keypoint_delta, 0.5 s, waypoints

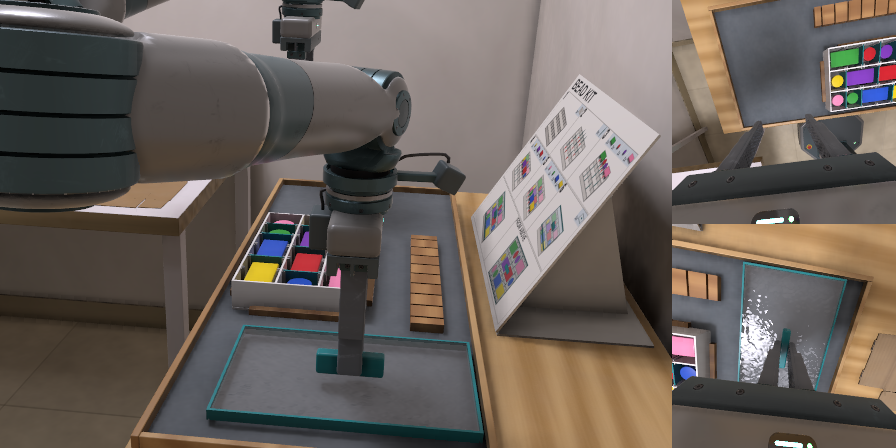R 29 395 665, 0 100 0, -8 0 -100, 13. L -49 271 1201, 0 100 0, -10 0 -99, 79. Camera 1228, 1 35 94, 100 -4 0

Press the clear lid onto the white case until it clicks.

R495448528500500487498500514 L500500500
